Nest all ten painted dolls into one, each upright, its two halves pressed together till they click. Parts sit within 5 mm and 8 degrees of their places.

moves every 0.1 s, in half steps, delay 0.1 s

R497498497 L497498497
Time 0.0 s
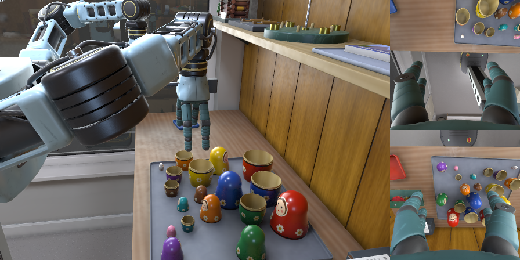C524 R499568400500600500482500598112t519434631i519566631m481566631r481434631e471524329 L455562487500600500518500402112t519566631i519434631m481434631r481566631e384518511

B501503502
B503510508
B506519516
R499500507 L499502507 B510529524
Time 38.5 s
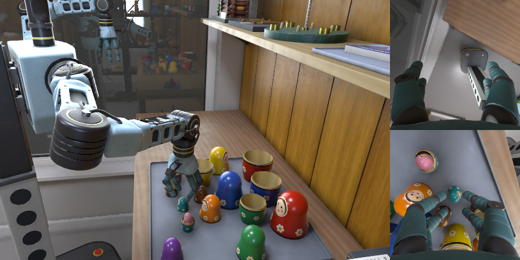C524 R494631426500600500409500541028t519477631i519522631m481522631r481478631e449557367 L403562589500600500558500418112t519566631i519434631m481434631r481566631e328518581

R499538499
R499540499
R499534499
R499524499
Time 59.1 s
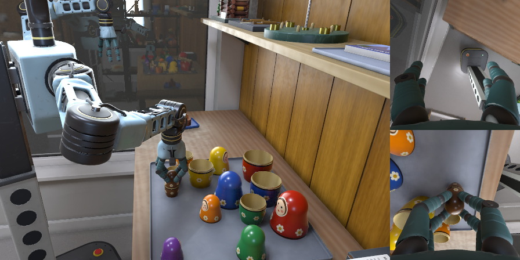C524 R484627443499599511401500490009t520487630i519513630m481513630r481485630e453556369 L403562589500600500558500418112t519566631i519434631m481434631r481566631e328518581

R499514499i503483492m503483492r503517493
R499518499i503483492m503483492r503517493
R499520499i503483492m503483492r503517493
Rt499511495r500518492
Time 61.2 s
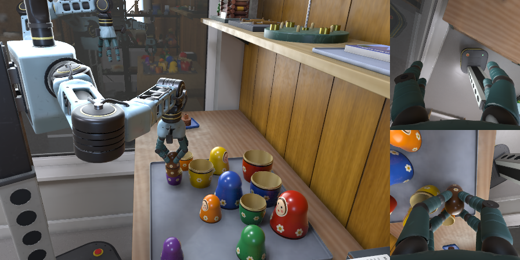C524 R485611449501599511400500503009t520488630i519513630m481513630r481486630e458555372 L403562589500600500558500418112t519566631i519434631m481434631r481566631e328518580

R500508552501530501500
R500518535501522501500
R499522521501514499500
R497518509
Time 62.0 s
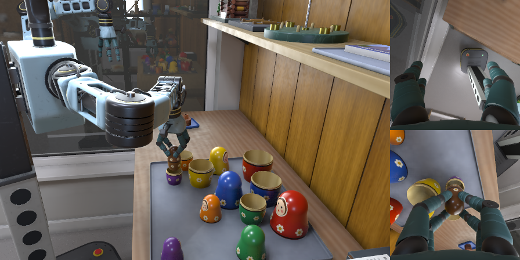C524 R485613460503599511403501524009t520488630i519513630m481513630r481486630e469553379 L403562589500600500558500418112t519566631i519434631m481434631r481566631e328518581

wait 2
R499510501494500503500
R499524501490500505500
R499544501
R499556501496500502500
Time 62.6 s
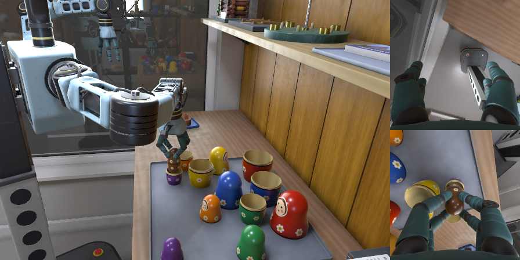C524 R485617461501600507403499524009t520488630i519513630m481513630r481486630e472553382 L403562589500600500558500418112t519566631i519434631m481434631r481566631e328518581

R499556499
R499546499
R499532499
R499520499
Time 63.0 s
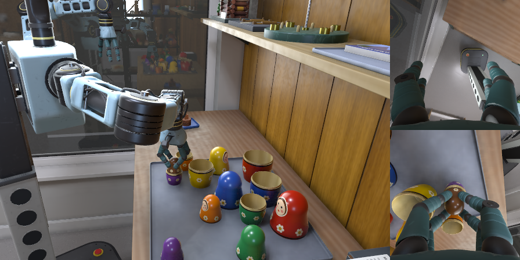C524 R485625461501600506403499524009t520488630i519513630m481513630r481486630e473554383 L403562589500600500558500418112t519566631i519434631m481434631r481566631e328518581

hold
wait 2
R499504499t498511495i500482492r500517493
hold
Rt499508496i500486494m500488495r500513495
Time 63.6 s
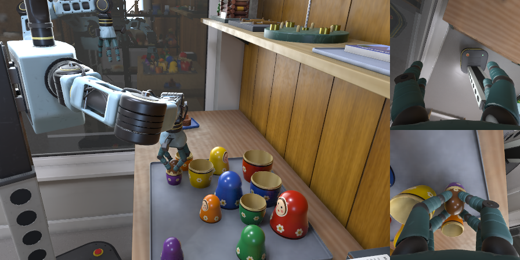C524 R485626461501600506403500524009t520488630i519513630m481513630r481485630e473554384 L403562589500600500558500418112t519566631i519434631m481434631r481566631e328518581

Rt500503499i500495498m500496498r500504498
R499502499t500499500i500501500m500501500r500499500
R497500497t500497500i500503500m500503500r500497500
R497496497t500495500i500505500m500505500r500496500
R497484497t499484500i500515500m500515500r500486500
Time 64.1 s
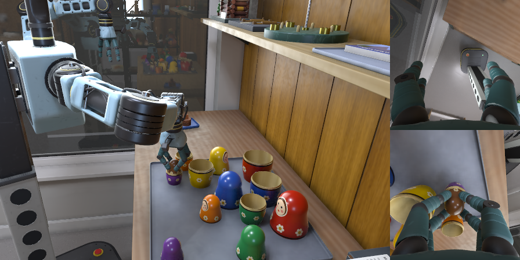C524 R485627461501600506403500524014t521485630i519515630m481515630r481482631e473554384 L403562589500600500558500418112t519566631i519434631m481434631r481566631e328518581

R500468494t499482501i500517500m500517500r500484500
R501454476500502500500t498489501i500511501m500511501r500490500
R501450452499504501500t499497500i500504500m500504500r500497500
R502460422499508501500t499502500r500501500
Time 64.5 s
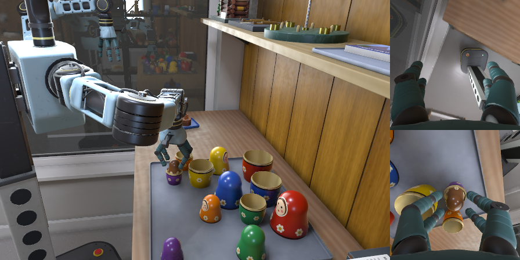C524 R485621458501600507403499525045t519469631i519530631m481530631r481469631e469554379 L403562589500600500558500418112t519566631i519434631m481434631r481566631e328518581

R504474397497510500500i500499500m500499500e400518431
R504490381497510500500e383524432
R503500377496512502500e381530446
R503508377496512502500
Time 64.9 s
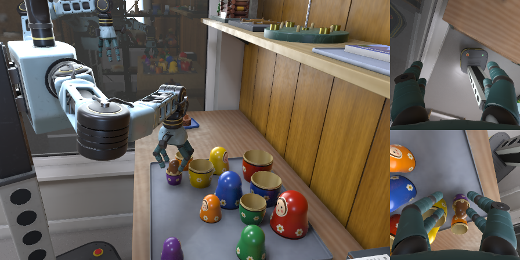C524 R486617441501600506405499530042t519471631i519529631m481530631r481470631e450557368 L403562589500600500558500418112t519566631i519434631m481434631r481566631e328518580

R504512378496512502500
R506516377494510500500
R504516375494512500500e402506485
R504516375494512500500e412506492
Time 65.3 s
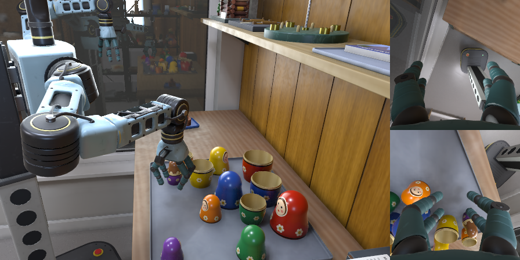C524 R487619420501600504407499537042t519471631i519529631m481529631r481470631e430559363 L403562589500600500558500418112t519566631i519434631m481434631r481566631e328518581

R506516374496512502500
R506518374496512502500
R506518377496510499500
R503518388496510499500e459498503
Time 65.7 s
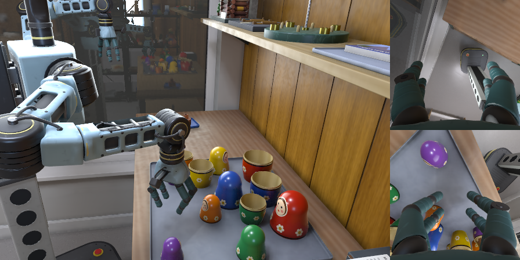C524 R488622398500600503410499543042t519471631i519529631m481529631r481470631e419559363 L403562589500600500558500418112t519566631i519434631m481434631r481566631e328518581

R504516402496508499500e475504504
R503512426497508500500
R502508448
R500504470497502500500
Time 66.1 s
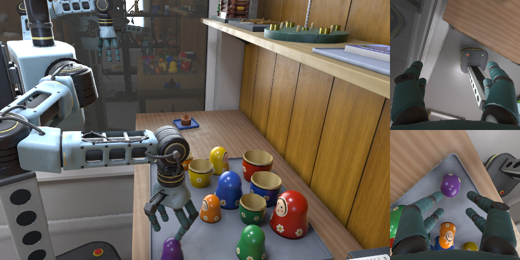C524 R488624382500600501412499548042t519471631i519529631m481529631r481470631e415559364 L403562588500600500558500418112t519566631i519434631m481434631r481566631e328518581

R500502486
hold
hold
hold
